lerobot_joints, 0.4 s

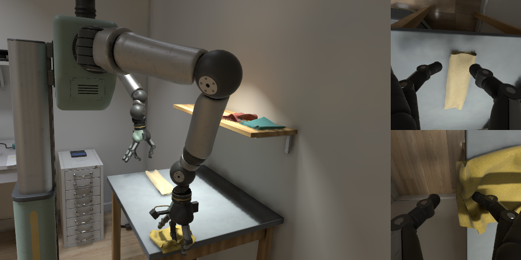R joints 87 57 -148 119 -35 -28 45, 291 -335 21, 0 -3 -100, -7 100 -3, 48, tips 0 -33 145, 23 103 129, 0 32 146, -23 103 129. L joints 92 67 -138 128 -39 -29 -40, 344 302 93, 15 -8 -98, 99 8 15, 40, tips 0 30 145, 23 -100 132, 0 -28 147, -23 -100 131. Torso joints 872. Base. Camera -15 -1034 560, 42 88 -22, 91 -42 7
{"right_j1.pos": 86.6, "right_j2.pos": 56.5, "right_j3.pos": -147.9, "right_j4.pos": 118.8, "right_j5.pos": -34.5, "right_j6.pos": -27.9, "right_j7.pos": 45.3, "right_grip.pos": 38, "right_thumb_x.pos": 0.0, "right_thumb_y.pos": -33.3, "right_thumb_z.pos": 145.0, "right_index_x.pos": 23.0, "right_index_y.pos": 102.9, "right_index_z.pos": 128.8, "right_middle_x.pos": 0.0, "right_middle_y.pos": 32.0, "right_middle_z.pos": 146.3, "right_ring_x.pos": -23.0, "right_ring_y.pos": 102.6, "right_ring_z.pos": 128.9, "left_j1.pos": 92.3, "left_j2.pos": 67.5, "left_j3.pos": -138.4, "left_j4.pos": 127.6, "left_j5.pos": -39.2, "left_j6.pos": -29.0, "left_j7.pos": -40.2, "left_grip.pos": 32, "left_thumb_x.pos": 0.0, "left_thumb_y.pos": 29.7, "left_thumb_z.pos": 144.8, "left_index_x.pos": 23.0, "left_index_y.pos": -99.9, "left_index_z.pos": 131.6, "left_middle_x.pos": 0.0, "left_middle_y.pos": -28.3, "left_middle_z.pos": 146.5, "left_ring_x.pos": -23.0, "left_ring_y.pos": -100.5, "left_ring_z.pos": 131.1, "t1.pos": 871.5, "forward.pos": 0.0, "left.pos": 0.0, "turn_left.pos": 0.0}

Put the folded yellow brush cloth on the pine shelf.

{"right_j1.pos": 86.9, "right_j2.pos": 58.4, "right_j3.pos": -147.9, "right_j4.pos": 117.7, "right_j5.pos": -35.1, "right_j6.pos": -26.8, "right_j7.pos": 43.0, "right_grip.pos": 37, "right_thumb_x.pos": 0.0, "right_thumb_y.pos": -33.1, "right_thumb_z.pos": 144.9, "right_index_x.pos": 23.0, "right_index_y.pos": 102.8, "right_index_z.pos": 128.9, "right_middle_x.pos": 0.0, "right_middle_y.pos": 31.3, "right_middle_z.pos": 146.8, "right_ring_x.pos": -23.0, "right_ring_y.pos": 102.7, "right_ring_z.pos": 128.7, "left_j1.pos": 92.3, "left_j2.pos": 67.4, "left_j3.pos": -138.4, "left_j4.pos": 127.6, "left_j5.pos": -39.3, "left_j6.pos": -29.0, "left_j7.pos": -40.1, "left_grip.pos": 32, "left_thumb_x.pos": 0.0, "left_thumb_y.pos": 29.8, "left_thumb_z.pos": 144.7, "left_index_x.pos": 23.0, "left_index_y.pos": -103.2, "left_index_z.pos": 128.4, "left_middle_x.pos": 0.0, "left_middle_y.pos": -28.1, "left_middle_z.pos": 146.5, "left_ring_x.pos": -23.0, "left_ring_y.pos": -103.2, "left_ring_z.pos": 128.5, "t1.pos": 871.4, "forward.pos": 0.1, "left.pos": 0.0, "turn_left.pos": 0.0}
